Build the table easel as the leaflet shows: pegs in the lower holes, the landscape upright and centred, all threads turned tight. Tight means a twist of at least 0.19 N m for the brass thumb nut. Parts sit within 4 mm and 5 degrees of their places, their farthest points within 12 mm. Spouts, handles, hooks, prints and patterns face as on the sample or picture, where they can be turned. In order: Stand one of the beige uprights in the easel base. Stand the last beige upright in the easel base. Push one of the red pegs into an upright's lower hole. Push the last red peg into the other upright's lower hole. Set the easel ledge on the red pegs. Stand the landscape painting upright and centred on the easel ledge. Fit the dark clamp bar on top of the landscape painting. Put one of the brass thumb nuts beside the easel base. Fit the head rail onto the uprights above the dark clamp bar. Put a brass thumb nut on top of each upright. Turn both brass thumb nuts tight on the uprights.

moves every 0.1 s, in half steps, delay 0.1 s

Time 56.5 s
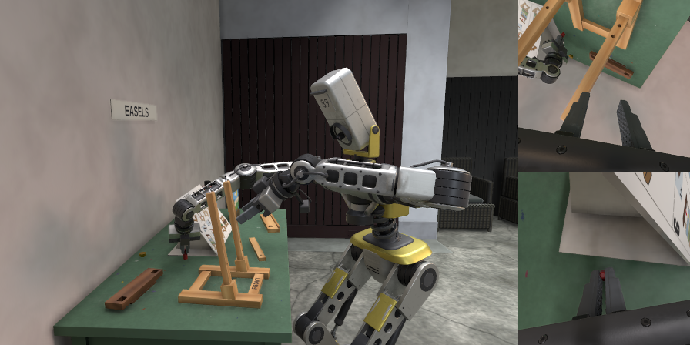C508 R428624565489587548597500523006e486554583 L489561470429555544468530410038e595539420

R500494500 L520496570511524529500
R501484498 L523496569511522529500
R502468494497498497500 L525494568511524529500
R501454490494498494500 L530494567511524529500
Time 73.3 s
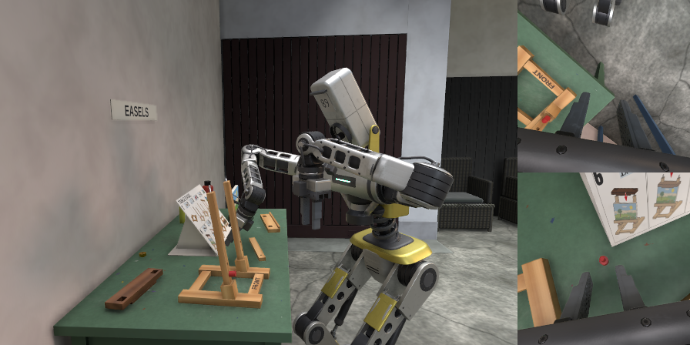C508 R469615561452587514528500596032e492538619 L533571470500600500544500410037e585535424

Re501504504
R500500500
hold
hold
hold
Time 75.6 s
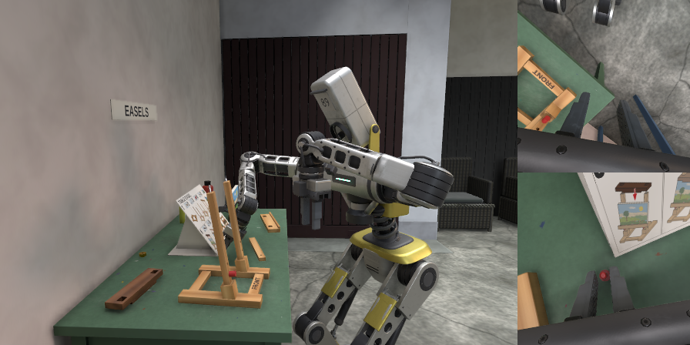C508 R463624562452587515529500596007e491545620 L533571470500600500544500410037e585535423

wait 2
R500498500
R500494500
R502484501
R505470498499500497500
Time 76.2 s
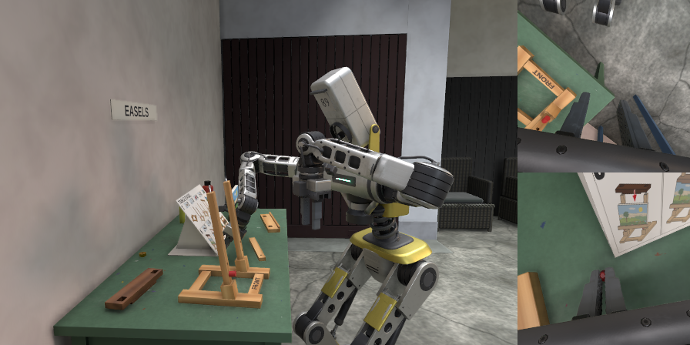C508 R463622562452587515529500596006e491544620 L533571470500600500544500410037e585535423

R513450492494500494500
R525434488491498489500
R539422480487498483500
R552418473482500479500
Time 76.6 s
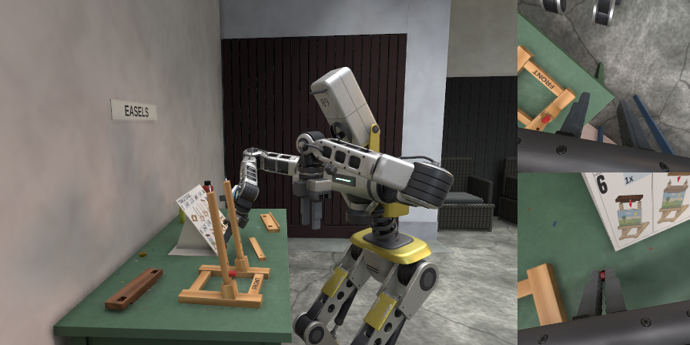C508 R469608560460591508528504596006e494540625 L533571470500600500544500410037e585535423

R559416470481502476500e516468520
R562416468483502477500e513466511
R563416465483502477500e509470499
R561418460484502478500e505468493
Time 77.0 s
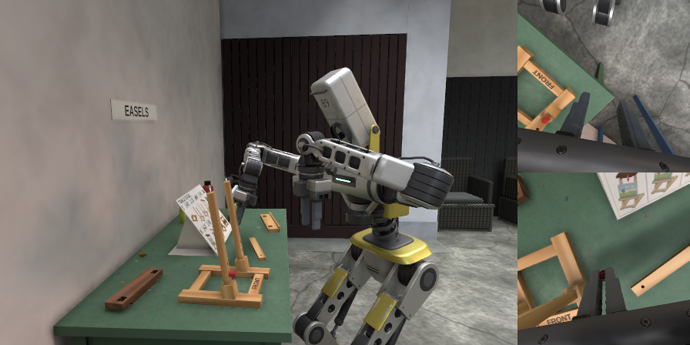C508 R482590553475597495531513594006e497533627 L533571470500600500544500410037e585535424

R557420452486502480500
R553424444485502482500
R546432446488500485500
R535442453491498489500
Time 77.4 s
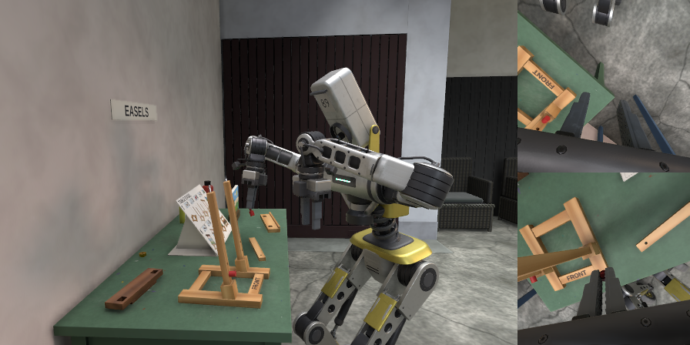C508 R494573541488598485533518593006e496526621 L533571470500600500544500410037e585535424

R523460465492498493500
R514478477495498496500
R506490489
hold
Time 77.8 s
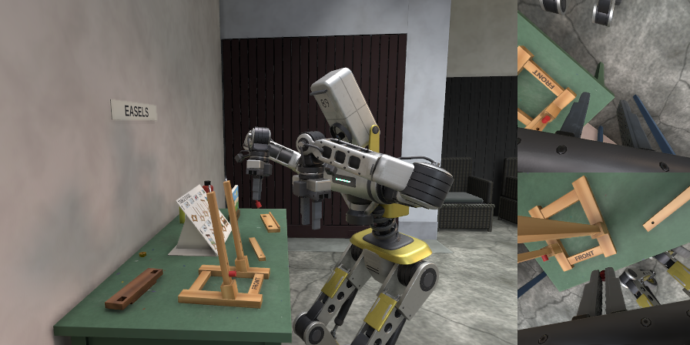C508 R497567536492598482533520592006e496523617 L533571470500600500544500410037e585535424

hold
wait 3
R499502502
hold
hold
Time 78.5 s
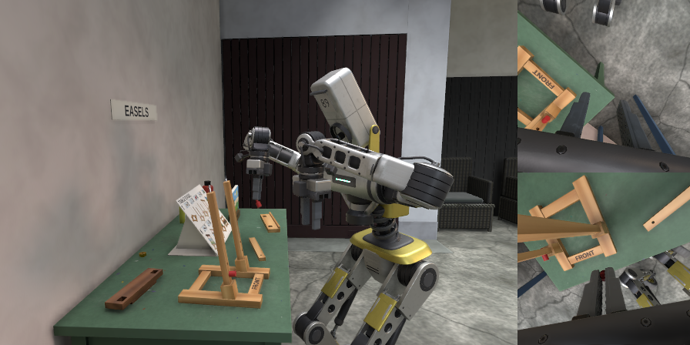C508 R497567536492598481533520592006e496523618 L533571470500600500544500410037e585535424

hold
B496500496
B485500484
B470501468
B456502454
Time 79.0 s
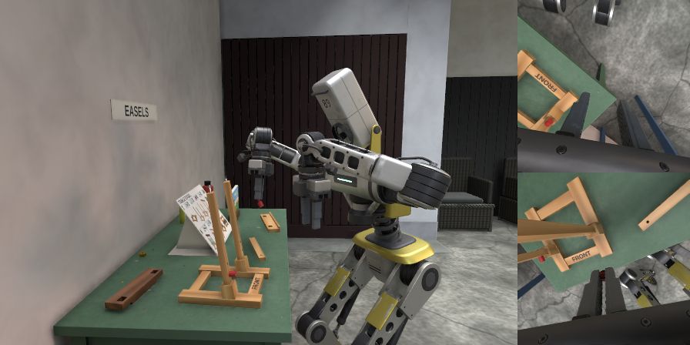C508 R502567544491598482537520591006e505523625 L535571475501600500540500408037e585535427

R501498502 L501498502 B447502445
B445503443
L500500502 B450503447
B459502456
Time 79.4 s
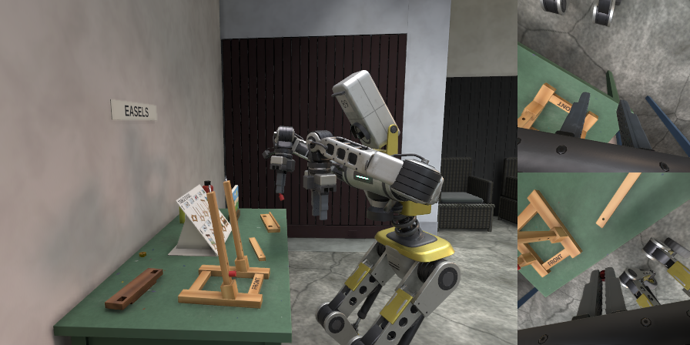C508 R525567568488598483552520583006e541523648 L546570495500600500524500403037e586535439

B472501470
B488500487
R498502496500500498500 L498502496
hold
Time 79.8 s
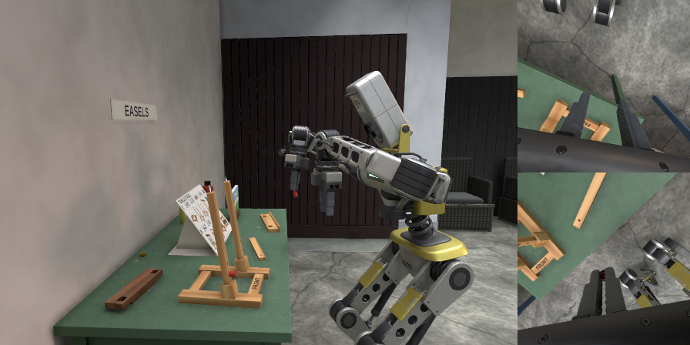C508 R533567575487598484556520580006e553523654 L550571501500600500518500402037e587535443

hold
hold
hold
R494506494496500498500 L498500504504502502500
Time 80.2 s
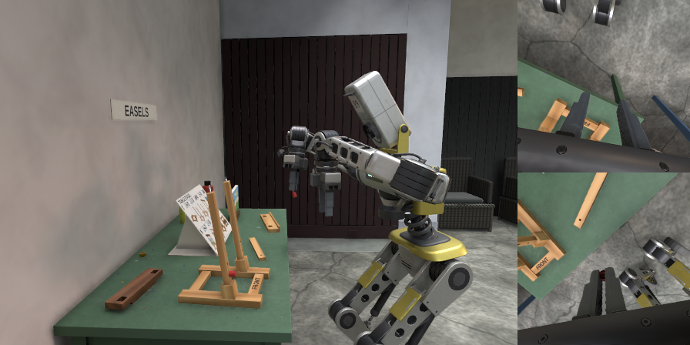C508 R532567574488598484556520580006e553523653 L549571501500600500518500402037e587535443

R487512483492500496500 L494502508508504502500
R472522470487500491500 L487504513514506505500
R459532455481500487500 L483506519519508509500
R447538443475500484500 L478506525527510514500
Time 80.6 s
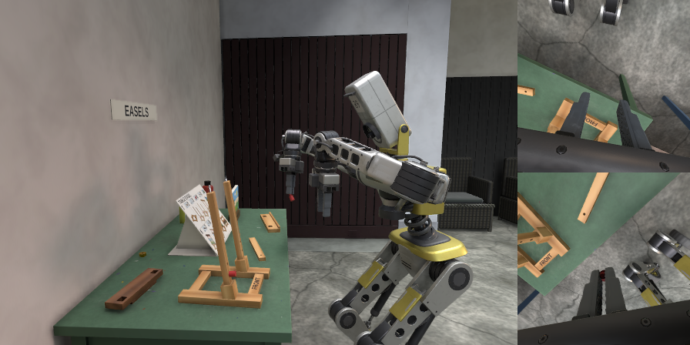C508 R527572568495597475558524578006e549528651 L547571504496599510514510401037e588538441

R440542434471500482500 L474506526531512516500
R436544432469500480500 L472508528531514516500
R434542432469502480500 L472506528531514518500
R444536438471502482500e471544456 L474504528531512520500
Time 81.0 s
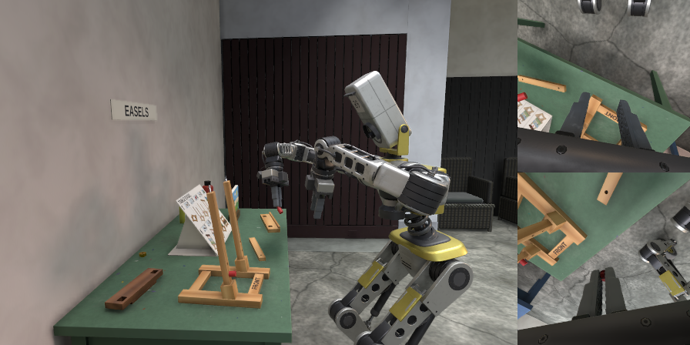C508 R513581554509588454562531572006e541539643 L541573510486593534501534406037e592544438

R455530449477500487500 L476504527531514522500
R470522464483500491500 L476504527529514524500
R481514477488500493500 L476506525526512526500
L476504525526512528500
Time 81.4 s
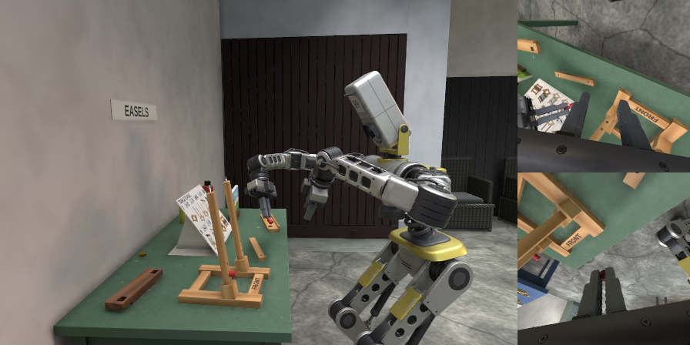C508 R506586545516580443565535567006e538545636 L536574516476580554484552416037e596551435

R498500498 L477504523526512530500
L479504521524512532500
R500500500 L479504521522510533500
L479504521520510535500e520520493
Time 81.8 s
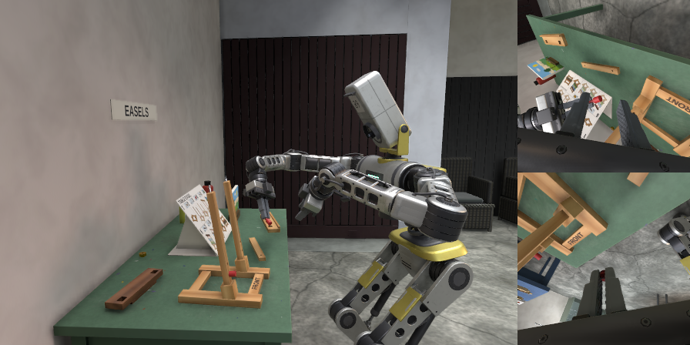C508 R505586545516580442565535567006e538546636 L531575521464562570463560429037e601558433

L479504517518508537500e520524495
L481506517516506539500e516530499
L481508517515506541500e514532501
L479510515511506543500
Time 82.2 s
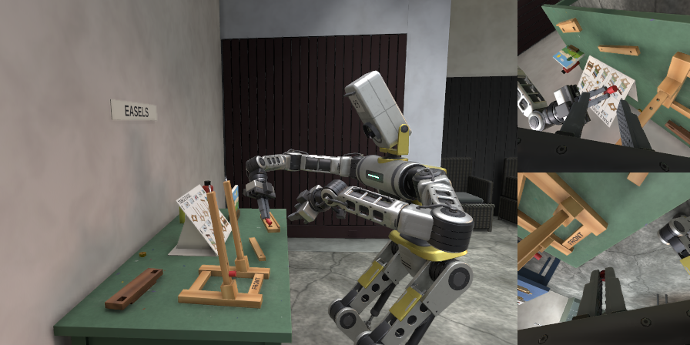C508 R506586545516580442565535567006e538546636 L527576525454540579442554439037e605564433

L479510513509502545500
L481514515505500548500
L479516515503500550500
L477520517499498552500
